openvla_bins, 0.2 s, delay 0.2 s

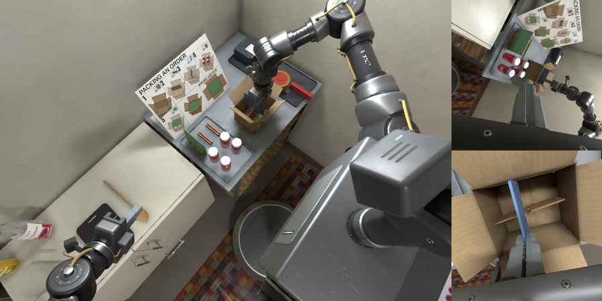R 144 -216 1006, 3 36 93, 66 -71 25, 2. L -239 160 607, 24 -46 86, 17 -85 -50, 0. Base. Camera 1036, -2 -36 -93

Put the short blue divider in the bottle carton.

129 131 135 128 128 128 9 128 128 128 128 128 128 0 128 128 128
